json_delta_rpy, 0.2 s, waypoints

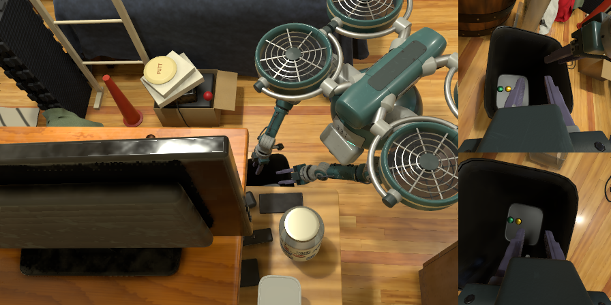R 307 -295 326, 26 -9 -96, -42 -91 -3, 32. L 275 -173 383, 43 -62 -66, -45 -78 43, 32. Camera 724 342 2114, -19 -39 -90, -75 65 -12

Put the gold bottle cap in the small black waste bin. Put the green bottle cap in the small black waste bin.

{"right": {"position": {"x": -3.9, "y": 1.9, "z": 14.5}}, "left": {"position": {"x": -5.8, "y": 9.2, "z": 10.0}}}
